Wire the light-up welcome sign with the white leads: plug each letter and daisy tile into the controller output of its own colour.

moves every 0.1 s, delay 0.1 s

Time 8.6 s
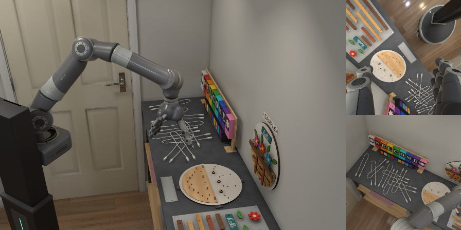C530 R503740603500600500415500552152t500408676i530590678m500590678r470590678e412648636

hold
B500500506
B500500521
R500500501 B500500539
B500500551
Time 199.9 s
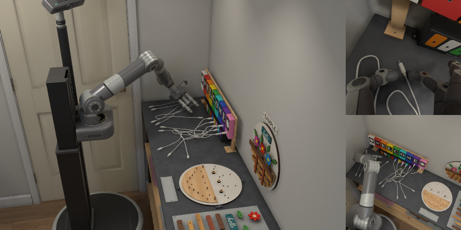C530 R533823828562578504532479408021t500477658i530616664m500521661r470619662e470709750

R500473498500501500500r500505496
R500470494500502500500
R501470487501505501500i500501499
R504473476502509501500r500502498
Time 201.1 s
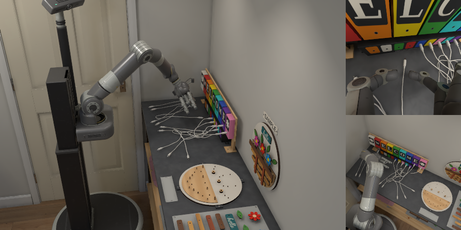C530 R540805791559579483486490402021t500477658i530625657m500521661r470623659e465691733

R508525495
R503511498
R500501499
R499499500500501500500
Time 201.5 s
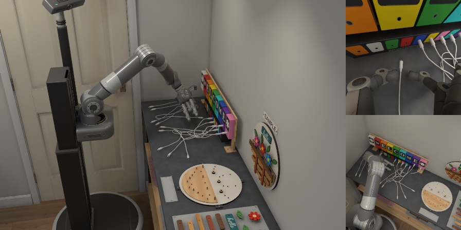C530 R543813788558579482484490402021t500477658i530625657m500521661r470623659e467694734

hold
R500500500500500500500
R503505499
R509514499500501500500
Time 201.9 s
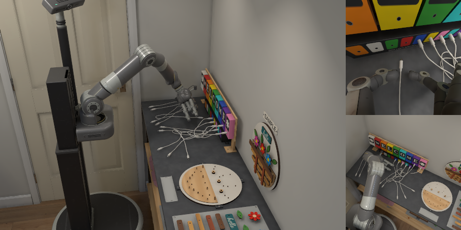C530 R543813789558579481483490402021t500477658i530625657m500521661r470623659e467695735

R512520500500502500500
R510519500
R506516500500501500500e509514502
R503514500
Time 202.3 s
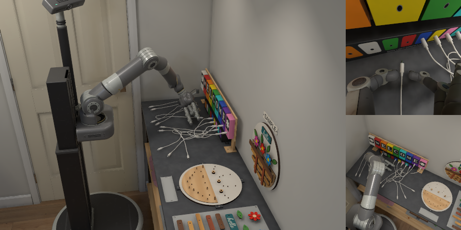C530 R547821788557579480481489402021t500477658i530625657m500521661r470623659e471701737

R502510500
R500505500
hold
R500502499r500502498
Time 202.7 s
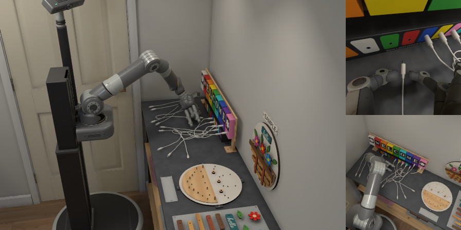C530 R548825788557579480480489403021t500477657i530625657m500521661r470623659e473704737

hold
Rt500504501m500494500
hold
hold
Rt500503500m500494499
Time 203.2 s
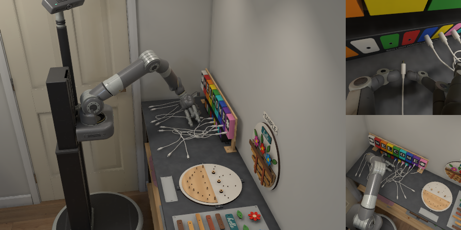C530 R548825788557579480480490403013t500480657i530625657m500517661r470623659e473704737

Rt500503500m500494499
Rm500495500
Rt500503500m500495500
R500501499t500504500m500501500
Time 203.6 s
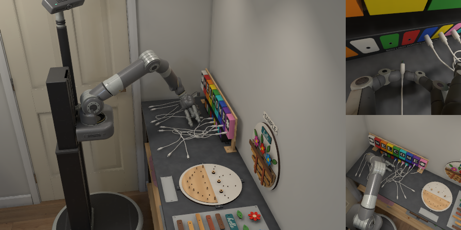C530 R548825788557579480480489403005t500483658i530625657m500511660r470623659e473704737

Rt500505497i500497503m500490494r500500499
Rt500512492i500493506m500479485r500497502
Rt500517488i500493506m500470477r500493505
Ri500492506m500471478r500492507
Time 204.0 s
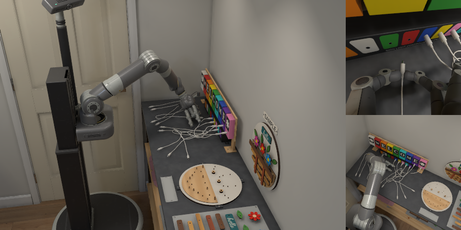C530 R548825788557580479480489403004t500483658i530621661m500511660r470620661e473704737

R500499501t500519488i500492506m500470478r500491507
R500495502t500519487i500492506r500491507
R500490501i500492505
R500488500i500492505r500493505
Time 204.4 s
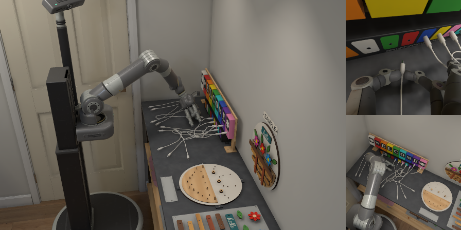C530 R548822788557580479480489403004t500483658i530610668m500510660r470612668e472703737

R500488500t500518487i500492505m500472479
R500489500t500515490i500492505m500476484r500496502
R501491499t500512492i500492505m500481488r500496503
Rt500509494i500494503m500485491r500496502
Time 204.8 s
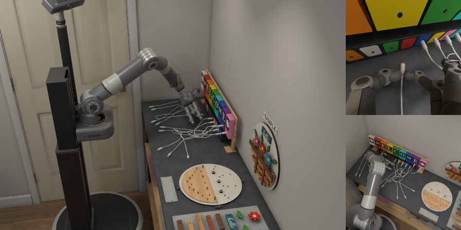C530 R548818788557579480481489402004t500483658i530602674m500510661r470606671e471700736

R500499500i500498501r500496502
Rr500498501
Ri500500499r500497501
R500500499
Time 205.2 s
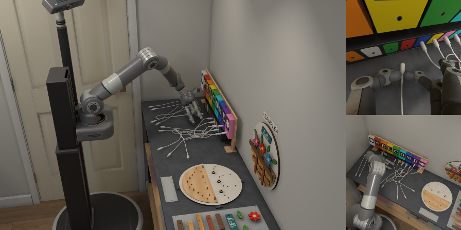C530 R548817788557580480480489403004t500483658i530598676m500510661r470603673e471700736

R501498493500494501500
R500494484500484503500i500497501r500496502
R502492480501479503500t500511494m500483490r500496502
R505494482501481503500t500512492i500498501m500480487
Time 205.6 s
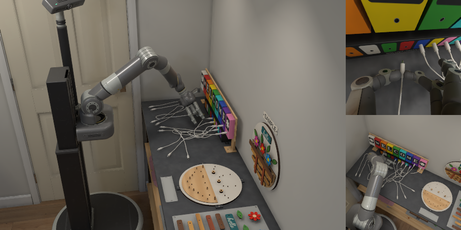C530 R548816784558581489496489401004t500483658i530596676m500510661r470599675e470696730

R510498490500486503500t500515491m500477484
R516501496500492502500t500517490m500474482r500498501e508507483
R514502499500496501500t500519488m500471479e508509490
Rt500516490i500498501m500475483r500497501
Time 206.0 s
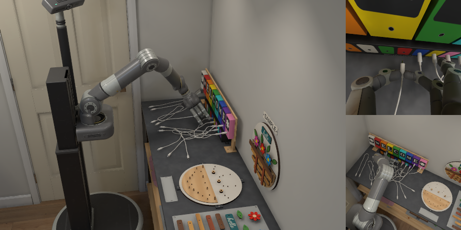C530 R554816780556583499515489402004t500483659i530595676m500510661r470596676e472695717

R501500500t500513492i500494502m500480487r500496502
Ri500497501r500497501
Rt500515491i500499500m500477485
Rt500517489i500503499m500474482r500500499
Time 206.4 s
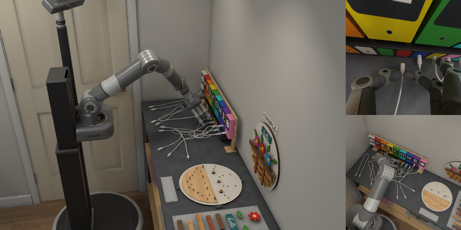C530 R554816780556583499515489402004t500483659i530591678m500510661r470593677e473696717

Rt500518489i500509497m500473481r500508496
Ri500518491r500518490
Ri500518490r500518490
Ri500518489r500518489
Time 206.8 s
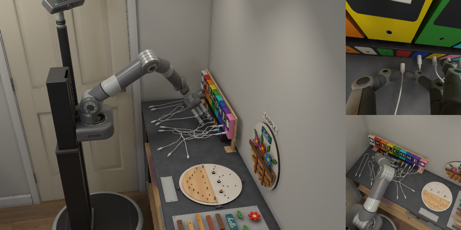C530 R554816780556583499515489402003t500484659i530607670m500510662r470606670e473696717

Ri500517488r500516489
Ri500514489r500513490
Rr500511491
R499500501
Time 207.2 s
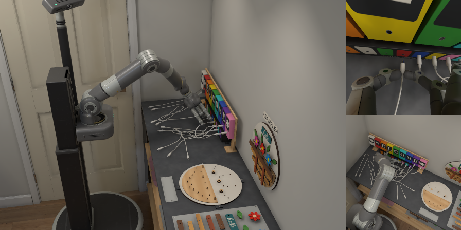C530 R554816780556583500515489402003t500484659i530623658m500510662r470621660e473696717

hold
hold
hold
hold
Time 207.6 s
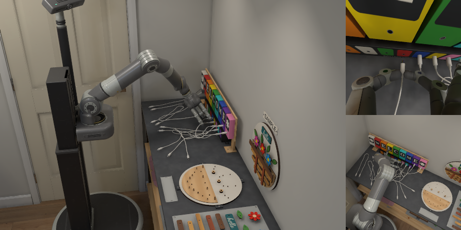C530 R554816780556583499515489402003t500484659i530626656m500510662r470626656e473696717

R507499501
R512499502
R511500501
R507500501
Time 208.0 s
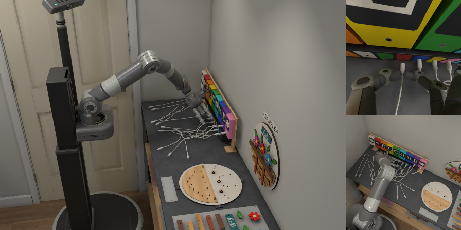C530 R557816781556583499515489402003t500484659i530626656m500510662r470627655e473697718

R505500501
R504500501
R504500500
R505499500
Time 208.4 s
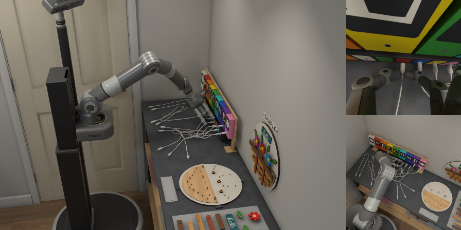C530 R559816781556583499515489402003t500484659i530626656m500510662r470627655e474699718

hold
R503500499
hold
hold
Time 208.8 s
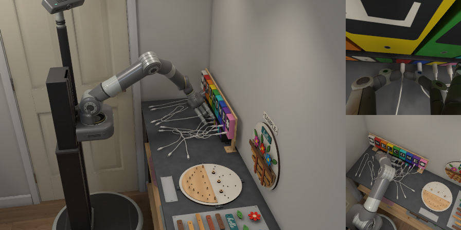C530 R559815781556583500515489402003t500484659i530626656m500510662r470627655e475699718

R502500500t500500499i500499501m500492494r500498502
R501500500t500492499m500512498r500497503
Rt500491498m500515497
R500500500500500499500m500516499r500497503
R499502501498500493500t500497500m500505501
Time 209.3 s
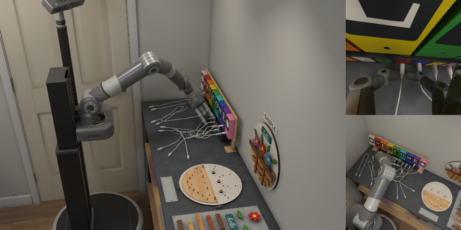C530 R560815781556583499515489402015t500479658i530625656m500517659r470625656e475699718

R499503501496499488500t500501500m500499501
R499504501495499485500t500501500m500497501
R500504500495499484500r500499500
R501505500495498484500r500499500
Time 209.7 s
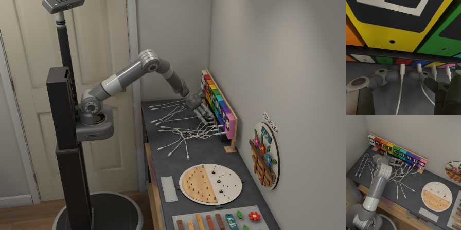C530 R560816781568573496514482403022t500476657i530625657m500522660r470624658e473698724

R501504500495498486500r500500499
R500502500497499491500r500504496
Rr500505495
Rr500505494
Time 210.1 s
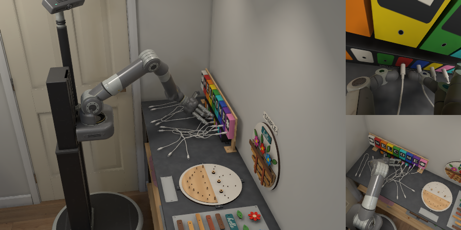C530 R560818781581558494512473404022t500476658i530625657m500521660r470620661e473701731

Rr500506493
Rr500507492
Rr500508490
Rr500510488
R501501500r500511487
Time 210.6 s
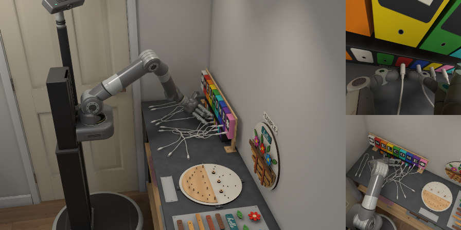C530 R560818781581558493512473404021t500476658i530625657m500521660r470623658e473701731

R501501499r500505495
Rr500501499
Rr500499501
Rr500499501
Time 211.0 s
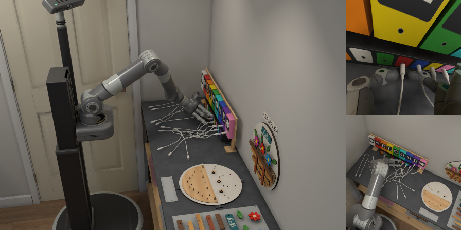C530 R561818781581558493512473404021t500476658i530625657m500521660r470627655e473701731

hold
hold
R500498500
R500497500
R500498500r500500499
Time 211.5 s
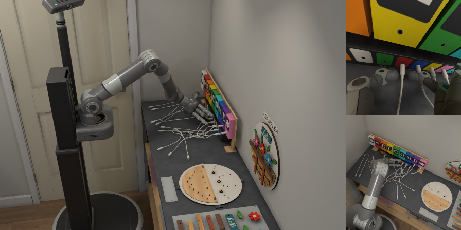C530 R561817781581558493512473404021t500476658i530625657m500521660r470625657e473701731

hold
Rr500502498
R500500501r500503497
Rt500504500m500496500
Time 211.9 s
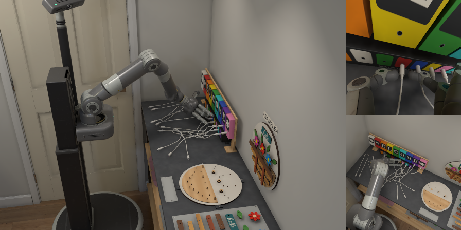C530 R561817781581558493511473404021t500476658i530625657m500521660r470622659e473701731

Rt500505500m500495500
hold
Rt500504500m500495500r500503497
Rm500495500
